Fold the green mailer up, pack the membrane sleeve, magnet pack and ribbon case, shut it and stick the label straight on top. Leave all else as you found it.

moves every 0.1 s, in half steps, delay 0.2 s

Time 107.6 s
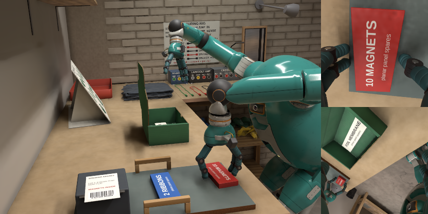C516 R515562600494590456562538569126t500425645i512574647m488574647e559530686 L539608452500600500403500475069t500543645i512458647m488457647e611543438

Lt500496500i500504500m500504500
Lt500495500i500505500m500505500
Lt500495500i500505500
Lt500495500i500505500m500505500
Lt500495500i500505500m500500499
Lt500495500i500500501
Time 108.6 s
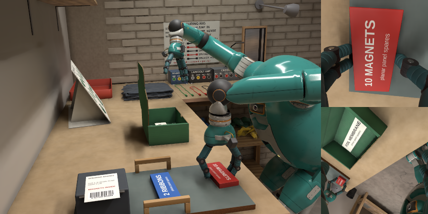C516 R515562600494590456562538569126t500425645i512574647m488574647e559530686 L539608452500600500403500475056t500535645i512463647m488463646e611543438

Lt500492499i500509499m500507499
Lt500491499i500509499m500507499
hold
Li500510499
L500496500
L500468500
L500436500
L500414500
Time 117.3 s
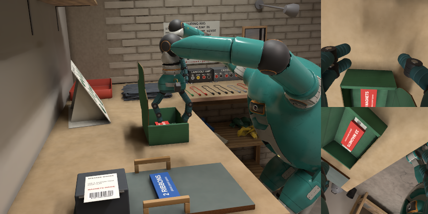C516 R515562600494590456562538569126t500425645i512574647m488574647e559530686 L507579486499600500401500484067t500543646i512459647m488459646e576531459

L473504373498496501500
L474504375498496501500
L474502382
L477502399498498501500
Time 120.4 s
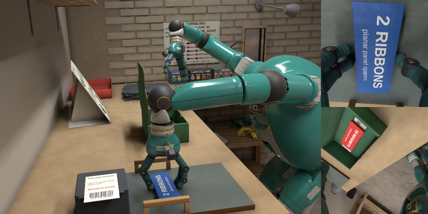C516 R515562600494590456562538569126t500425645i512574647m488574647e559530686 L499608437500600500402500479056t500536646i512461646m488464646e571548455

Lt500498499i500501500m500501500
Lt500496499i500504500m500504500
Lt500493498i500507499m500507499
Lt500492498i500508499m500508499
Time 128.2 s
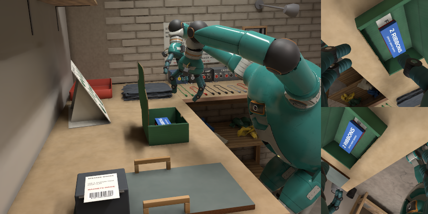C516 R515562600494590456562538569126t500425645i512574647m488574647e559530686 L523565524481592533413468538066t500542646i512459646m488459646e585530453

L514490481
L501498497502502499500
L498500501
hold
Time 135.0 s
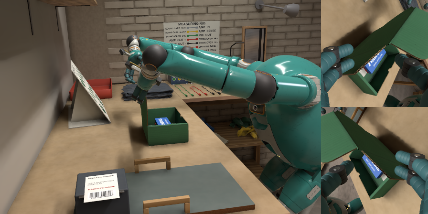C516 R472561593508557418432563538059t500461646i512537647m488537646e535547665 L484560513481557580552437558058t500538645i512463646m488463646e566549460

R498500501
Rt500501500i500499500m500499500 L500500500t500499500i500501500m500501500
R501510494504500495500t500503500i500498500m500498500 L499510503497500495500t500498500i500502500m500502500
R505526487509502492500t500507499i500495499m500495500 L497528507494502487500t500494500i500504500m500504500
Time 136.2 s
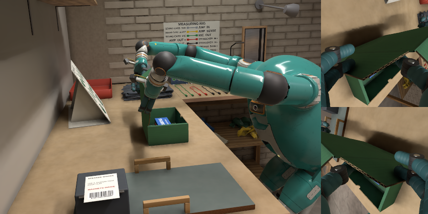C516 R475571589491565425466569564056t500463646i512536646m488536646e542544674 L486570517469565569512431571056t500537645i512464646m488464646e573548454

R530504487491552470500 L522504521516446474500e541474479
R527504483489556476500m500499501 L520504522516442484500
R523504484487552492500 L518504519516450499500
R519502489485540510500e539476529 L516502516512462514500
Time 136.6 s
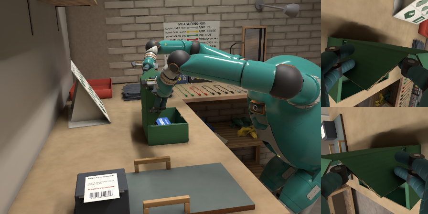C516 R481572586472564428510576564056t500463646i512536646m488536647e549540681 L491570521450563560471423557057t500537645i512464646m488464646e582542449

R517500493485532517500e538474523 L515500511507470524500t500499500
R515498494484522519500m500498500e530484518 L514498510508478526500e534486489
R513498494484514519500m500497500 L510500508510488522500e524500489
R509500496485510517500 L509498506511492519500m500503500
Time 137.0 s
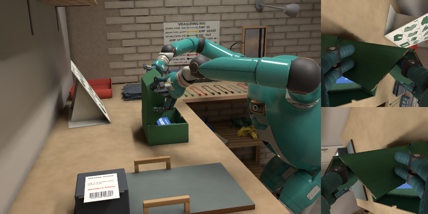C516 R484571585450550430512585552057t500463646i512536646m488538647e556535687 L494570523429549551475415546057t500537645i512464646m488462647e591539446

R509500499485508517500m500496499e510520518 L508500504511492519500
R509500499484508516500e504538519 L508500504512492521500
R507500500480510516500m500496499e500552522 L507502503515492519500m500504500e507544483
R507500500476510514500m500496499 L507502500520492515500m500504500
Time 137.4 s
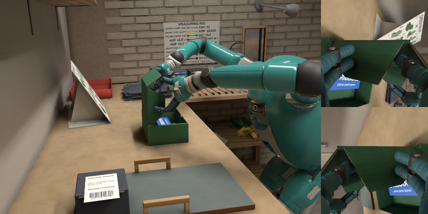C516 R486571584441537428504590543057t500463646i512536646m488537647e559539690 L495570524421535550484409539057t500537645i512464646m488462647e594543443

R504500502473512507500m500496499e499556516 L505502497525490512500m500504500
R501500504472512498500m500496499 L503502498528488505500m500504500
R498502504473512489500m500496500e496544508 L498502497531488496500m500504500
R495502503475510481500 L493502497531490486500e493532497
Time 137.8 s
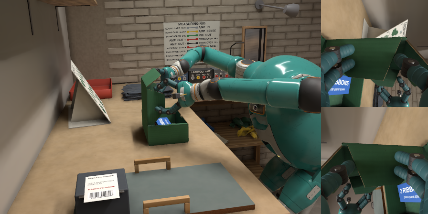C516 R487571585434521428503597525056t500463646i512536646m488536646e559551694 L496570523415520549490403523056t500537645i512464646m488464647e596553440

R489508502473508465500e494518499 L489506495534490472500
R485508503475508454500 L487508492534492462500
R484508501483504451500m500499500 L485506493529496458500m500501500
R486508500487500453500m500501500 L485508496524500457500
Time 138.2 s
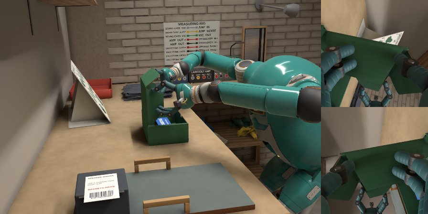C516 R485573586435526429532594504054t500463646i512536646m488532646e558554694 L494572522417526549467406494054t500537645i512464646m488467647e595556440

R486508500491500455500 L485506496519502460500m500499500
R487508499496498459500m500503501 L486506497514502464500
R489506498499496464500 L487506499513504466500m500498500
R488506496501492466500m500504501 L487508499511506466500m500498500e472514509
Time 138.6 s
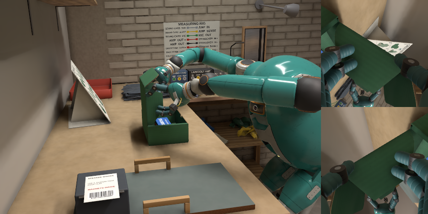C516 R482574586445540427558581500054t500463646i512536646m488532646e556548692 L492573521426540554444419483054t500537645i512464646m488467646e592550442

R487510495502484464500m500504501e468522478 L486508500508516465500m500497500
R486510490504474463500e453542467 L486508505505526465500
R489508488504468471500m500503500 L487506509501532473500
R494500487506466484500 L491500511499534484500m500498501
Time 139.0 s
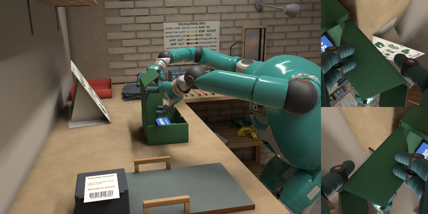C516 R480577585470555422579561513056t500463646i512536646m488536647e549552686 L489575521449555566421440489055t500537645i512464646m488465646e584554445

R503498486509462503500 L499500513491536501500
R508496487509462520500 L503498515485538517500
R515500490508464529500 L510500515484538526500
R519504492508464533500 L515504514484536530500
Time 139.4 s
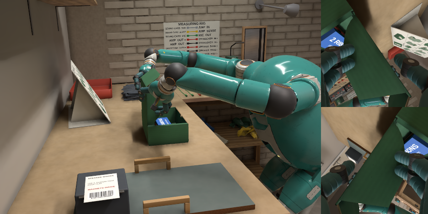C516 R481577582489559420571561535057t500463646i512536646m488537647e542556679 L489576524465559573422439513056t500537645i512464646m488463647e575557451

R526510492506464540500m500499500 L524510513485534537500
R533516494502466545500 L531516513485534545500
R537524497503468547500m500498500 L532522512485532545500m500501500e524512481
R535528498502470545500t500501500m500499500 L532528512485528542500e526506482
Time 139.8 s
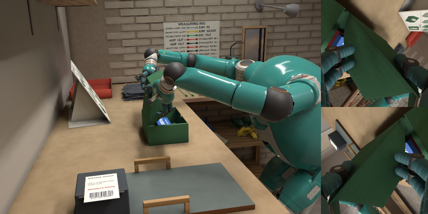C516 R486579581493560420538576553058t500462646i512536646m488538647e542558680 L494578527469560574448424540056t500537645i512464646m488463647e576560450

R530532498504474544500t500505499i500497500m500496500 L531532510486526539500m500502499
R528532498506478540500t500509499i500494500m500494500 L526530509485522535500
R516524499504486524500m500493499 L515524504490514521500m500503499
R504508499
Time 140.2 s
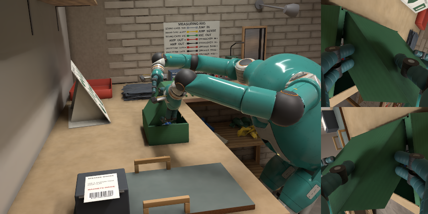C516 R493585581489559420498580560053t500465645i512533646m488537647e546560685 L501585529466560573484420558057t500537645i512464646m488462647e581562446

Rt500504500m500496500 Lm500503500
Rt500502500i500499500m500498500
Ri500500499m500499500 Lm500504500
Rt500501500i500501500
R497498509501502497500t500507499i500496500m500495500
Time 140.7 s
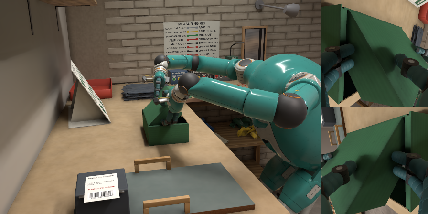C516 R494586581489559420496580559051t500465645i512532646m488535647e547561685 L501585529466559573486420558056t500537645i512464646m488463647e582562445

R493492525499504496500t500517496i500489498m500488498 Lm500505500
R488474532496512488500t500527492i500482496m500480496
R487452526494522477500
R489436515494528470500t500490503i500507502m500504502
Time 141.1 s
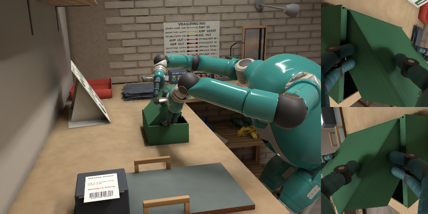C516 R492582586488558420506581558020t500484641i512520644m488522644e549559687 L501585529466559573485420558056t500537645i512464646m488465647e582562445

R490432507496526469500t500482506
R494456502497516482500m500511503
R498486501
hold
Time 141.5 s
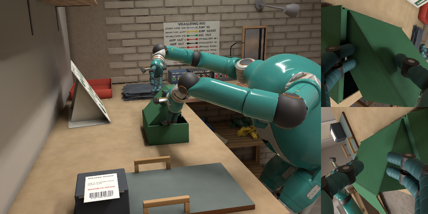C516 R490571587485559420528580554041t500471645i512529646m488528647e549554686 L501585529466559573485420558056t500537645i512464646m488465647e581562446

R500498500499500498500 L500500500m500502499
R499492503499502496500 L501498502
R499486503501500497500 Lm500501499
R504482495506488501500 L501498502500500500500m500501500
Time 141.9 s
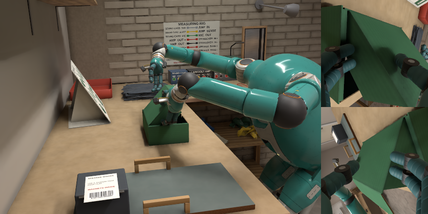C516 R490570587486559420529580553043t500470645i512530646m488529647e549554686 L501585529466559573485420558056t500537645i512464646m488465646e581562446

R509482484513472508500
R515486475518454519500 Lt500498500
R520490469523438526500
R523492462529426531500
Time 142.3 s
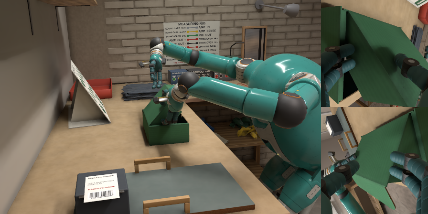C516 R492566584497565424512576564043t500470645i512530646m488529647e543553680 L501584529466559573485420558056t500537645i512464646m488465646e581562446

R526490457531420534500
R529490453532416536500e460460396
R530490455531416537500 Lm500501501
R531490457531418537500
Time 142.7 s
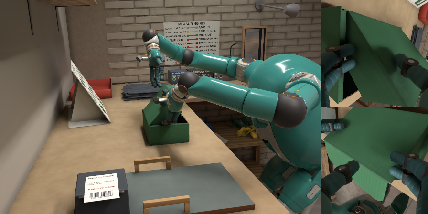C516 R499565575520584450446552566043t500470645i512530646m488529647e532548659 L501584529466559573485420558056t500537646i512464646m488465646e581562446

R531490454532418536500e491454402
R531494454531420534500e506434413
R529494461529428531500e521426435 Lm500501500
R521498474520446522500e520446455
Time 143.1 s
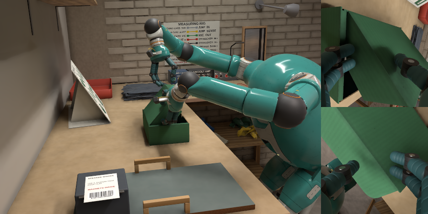C516 R506563566518596480408524532043t500470645i512530646m488529647e530536638 L501584529466559573485420558056t500537646i512464646m488464647e581562446

R515504483513464515500e515462473
R510522490507480507500e508484494
R507530495502490503500e501500504 Lm500501499
R502520499
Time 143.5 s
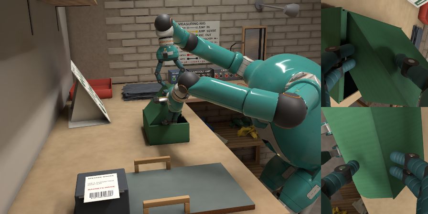C516 R509566562509600496400509504043t500470645i512530646m488529647e534527631 L501584529466559573485420558056t500538646i512464646m488464647e581562446

Lt500497500
hold
hold
R502510503
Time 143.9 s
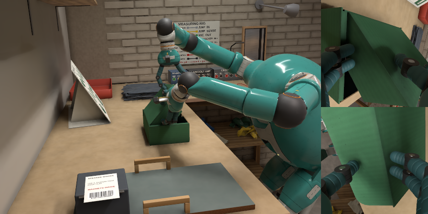C516 R509568562508600496400508503043t500470645i512530646m488530647e534528631 L501584529466559573485420558056t500537646i512464646m488464646e581562446

R502518506 L499500498
R501514504 L495494486m500502500
L486486476498502501500t500501500
R500504500 L465490478492510503500
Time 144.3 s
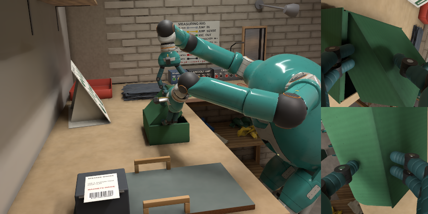C516 R510570563508600496400508503044t500469646i512530646m488530647e533529633 L500584528466559573485420558054t500535646i512464646m488464646e582562445

L444496490486516505500m500500501
L428502498483520504500t500501500m500499500
L422508503479524505500
L435516516478522503500
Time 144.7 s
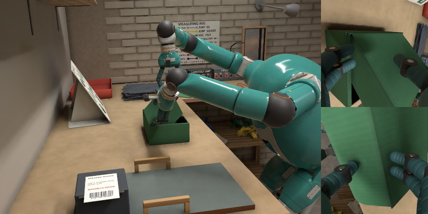C516 R510570563508600496400508503044t500469646i512530646m488530647e533529633 L487583525474566570496427568055t500536646i512464646m488465647e571563453

Rm500499500 L451522531478518500500
L462536551473514497500
L469546568471512496500
Rm500498499 L478552571477510499500
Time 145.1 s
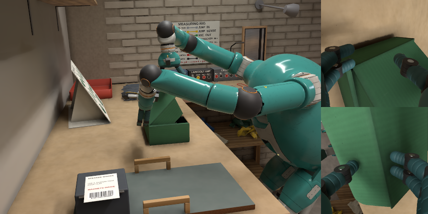C516 R510570563508600496400508503044t500469646i512530646m488530647e533529633 L477590533485579560505440580055t500536646i512464646m488464646e556561471

L489552566487506499500
L497550558
Rm500498500 L500544553
L511530536
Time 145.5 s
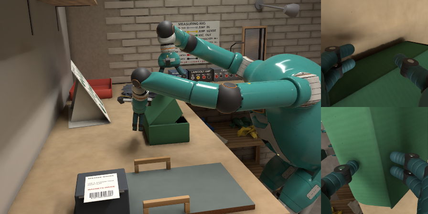C516 R510570563508600496400508503044t500469646i512530646m488530646e533529633 L475601547488584553508447585055t500536646i512464646m488464646e549563484

R500502500499500503500t500501500 L515516519
R497514499498500521500 L511504505
R492526498496500537500m500498500
R484530499496500529500 L501500502
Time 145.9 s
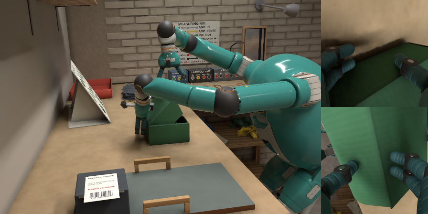C516 R509572563497600494400498503044t500468646i512530646m488530646e533529635 L477604551488584553508447585055t500536646i512464646m488464646e549565484

R477530499
R471530496499500496500 L500502500499500498500
R471526496501500487500t500503499
R479518498
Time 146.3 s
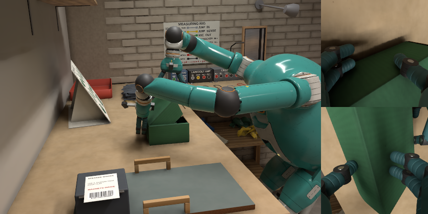C516 R505576562490599493400491503045t500467646i512530646m488529646e533531637 L477604551488584553507447585055t500536646i512464646m488464646e549565484

R489510498502500496500m500501500 Lt500501500
Rt500505500
hold
R498508501499502506500t500506500 L498500501
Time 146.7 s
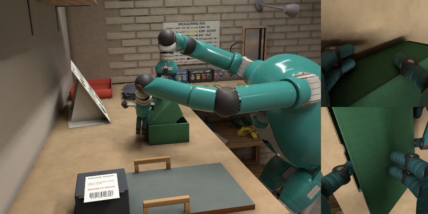C516 R503578562495600494400496503046t500467645i512530646m488529646e532532635 L477604551488584553507447585056t500537646i512464646m488464646e549565484

R512522504497502524500
R526540506495502542500
R530550508494500551500t500506499
R525550507494500548500e507494532
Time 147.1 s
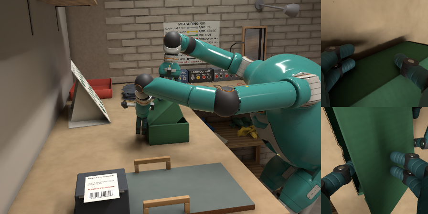C516 R506582562479597492402479503045t500469646i512530646m488531646e533531640 L477604551488584553507447585056t500537646i512464646m488464646e549565484

R513532505495500528500e505496514
R504514502m500497500e502498506
Rt500504500
R496504501500502500500m500495500 Lt500501499
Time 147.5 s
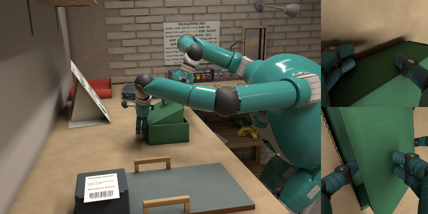C516 R510588563457590488410457504045t500470645i512530646m488533647e534530645 L477604551488584553507447585056t500537646i512464646m488464646e549565484

Rm500494500
Rt500504500m500493500
R497504499501500497500t500499500i500505500m500498500 L498498497
R504504492502500492500t500493500i500509500m500503500 L491488484
R510506486503500483500t500492499i500508500m500504499 L486476466501498502500t500500501
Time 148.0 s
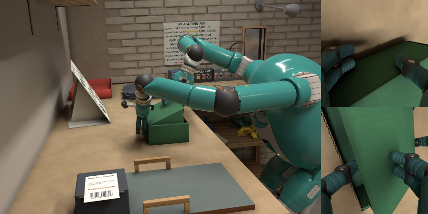C516 R510588563457590488410457504046t500469646i512530646m488533647e534530645 L477604551488584553507447585056t500537645i512464646m488464646e549565484

R510508486505498475500t500493499m500503499 L491466452504492502500
R509508492506498469500t500496499 L500460444509490503500t500499501
R509510496504500468500t500498500 L510452437512488504500
R508510497503500466500t500500501 L515446431515486504500
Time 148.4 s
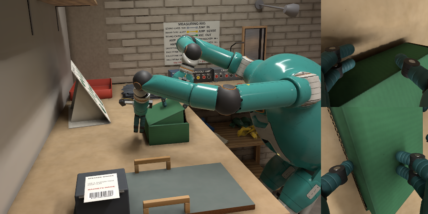C516 R512589561472596491404472502063t500460645i512538646m488541646e533532641 L476597541484582555504445583056t500537646i512464646m488464646e551562478

R506510498503500466500t500501500m500494500 L524446430515486504500e548486425
R503512498505500465500t500501500m500493500e491520480 L532448430517484503500e555486425
R503516498506500469500t500501500m500492500 L539452434517484503500e562490428
R502516499503500476500 L546452437516484501500
